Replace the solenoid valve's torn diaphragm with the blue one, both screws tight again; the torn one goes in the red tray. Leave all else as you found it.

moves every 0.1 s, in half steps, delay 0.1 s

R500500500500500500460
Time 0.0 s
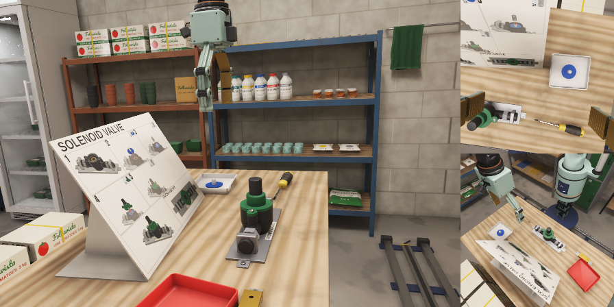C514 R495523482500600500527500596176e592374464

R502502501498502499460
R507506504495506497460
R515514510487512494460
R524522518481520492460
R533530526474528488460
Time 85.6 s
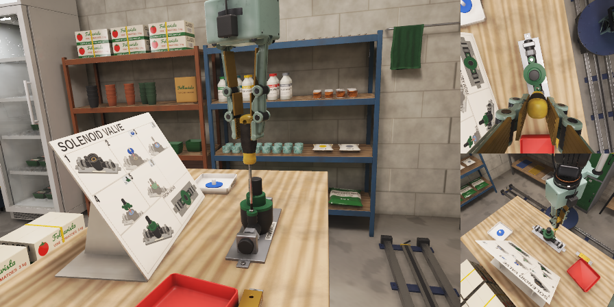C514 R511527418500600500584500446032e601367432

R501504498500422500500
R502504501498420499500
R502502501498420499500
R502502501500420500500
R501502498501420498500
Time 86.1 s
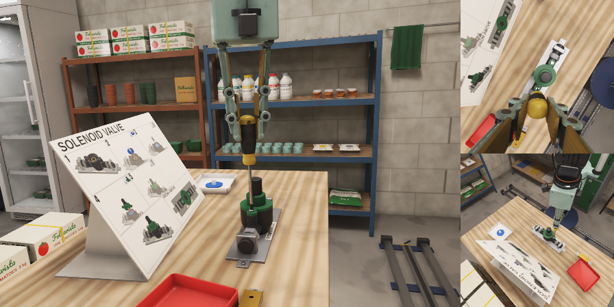C514 R511527418500600500598500518032e601367433

R500502500501422498500
R502502501500422500500
R503502502500420500500
R502502501500420500500
R500502500501420498500
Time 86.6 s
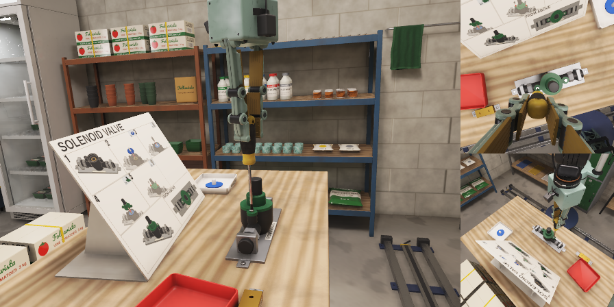C514 R512527418499600499558501581032e601367433

R500502500501420498500
R500502500500420500500
R499502502500420500500
R500502500500422500500
R500502500502422501500
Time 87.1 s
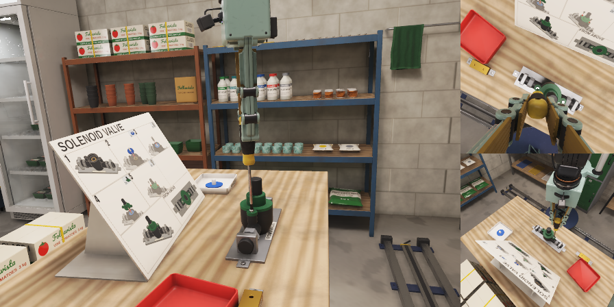C514 R512527418500600499485501599032e601367433

R500502500502420501500
R499502502500420500500
R499502502500420500500
R500502500500420500500
R500502500502420501500
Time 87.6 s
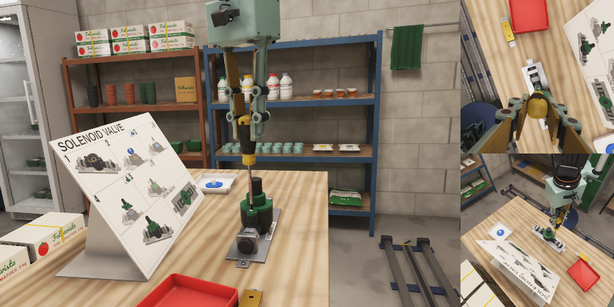C514 R511527419500600500421501561032e601367433

R500502500500420500500
R500502500500420500500
R500502500500420500500
R500502500500422500500
R500502500500420500500
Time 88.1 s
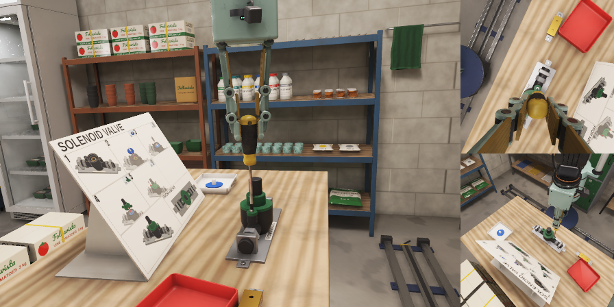C514 R512527419500600500401500488032e601367433

R500502500500420500500
R500502500500422500500
R500502500500422500500
R500502500500420500500
R500502500500422500500
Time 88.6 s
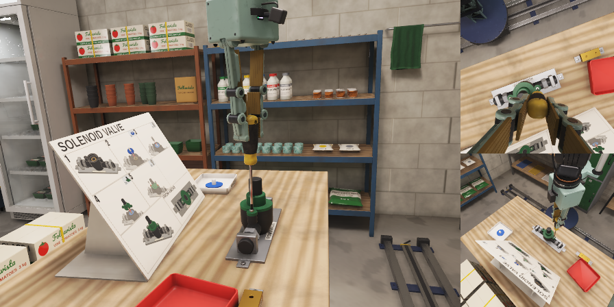C514 R511527419500600500436500423032e601367433

R500502500500428500500
R500502500500442500500
R500502500500468500500
hold
hold
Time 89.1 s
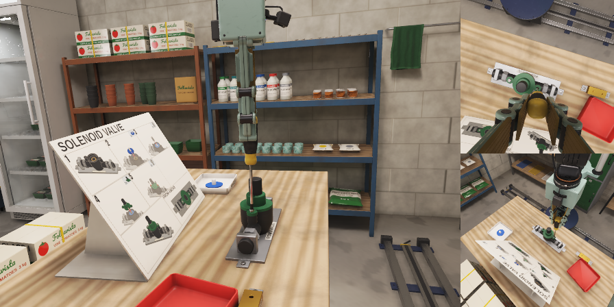C514 R511527419499600500489500401032e601367433

R499492502
R497484501498506499500
R499484502499534497500
R499494502501566498500
R500500500500578500500
